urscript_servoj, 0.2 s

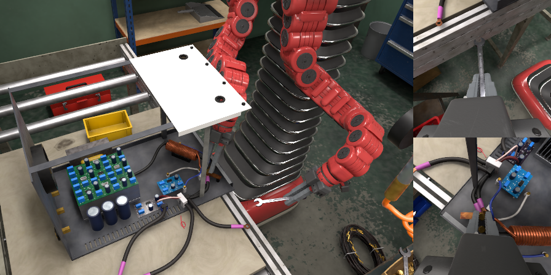R joints -74 10 20 23 20 -33 37, 473 288 66, 42 27 -87, 54 -84 0, 12. L joints 71 5 25 25 90 -35 -76, 291 480 23, 53 -26 -81, -43 -90 0, 9. Torso joints 677. Camera 856 863 916, -37 -59 -72, -87 48 6
servoj([-1.2943, 0.1676, 0.3436, 0.4067, 0.3545, -0.5698, 0.6420]) # right
rq_move(217) # right
servoj([1.2472, 0.0811, 0.4303, 0.4385, 1.5653, -0.6149, -1.3308]) # left
rq_move(225) # left
set_torso([0.677])

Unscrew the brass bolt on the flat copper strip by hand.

servoj([-1.2377, 0.1592, 0.3624, 0.4090, 0.4999, -0.5435, 0.4498]) # right
rq_move(255) # right
servoj([1.2453, 0.0813, 0.4302, 0.4377, 1.5639, -0.6148, -1.3321]) # left
rq_move(255) # left
